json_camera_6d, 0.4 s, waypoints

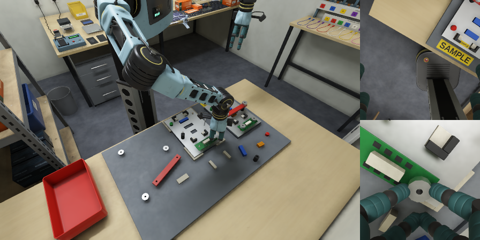R 169 75 808, 9 68 73, 34 -70 62, 17, tips 18 -17 130, 19 16 130, -19 4 131, -19 -5 131. L 286 -390 882, 1 66 75, -42 68 -60, 112, tips 19 66 131, 19 -66 131, -19 -66 131, -19 66 131. Base. Camera 716, -1 -66 -75
{"right": {"position": [0.169, 0.075, 0.808], "rotation": [-0.936, -0.193, 0.293, 0.340, -0.704, 0.623], "gripper": 0.017, "thumb": [0.018, -0.017, 0.130], "index": [0.019, 0.016, 0.130], "middle": [-0.019, 0.004, 0.131], "ring": [-0.019, -0.005, 0.131]}, "left": {"position": [0.286, -0.390, 0.882], "rotation": [0.907, 0.311, -0.283, -0.421, 0.680, -0.600], "gripper": 0.112, "thumb": [0.019, 0.066, 0.131], "index": [0.019, -0.066, 0.131], "middle": [-0.019, -0.066, 0.131], "ring": [-0.019, 0.066, 0.131]}, "base": [0.000, 0.000, 0.000]}

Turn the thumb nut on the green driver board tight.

{"right": {"position": [0.169, 0.073, 0.806], "rotation": [-0.935, -0.197, 0.295, 0.345, -0.701, 0.624], "gripper": 0.026, "thumb": [0.018, -0.023, 0.130], "index": [0.019, 0.022, 0.130], "middle": [-0.019, 0.010, 0.131], "ring": [-0.019, -0.011, 0.131]}, "left": {"position": [0.286, -0.391, 0.882], "rotation": [0.907, 0.312, -0.283, -0.421, 0.680, -0.600], "gripper": 0.112, "thumb": [0.019, 0.066, 0.131], "index": [0.019, -0.066, 0.131], "middle": [-0.019, -0.066, 0.131], "ring": [-0.019, 0.066, 0.131]}, "base": [0.000, 0.000, 0.000]}
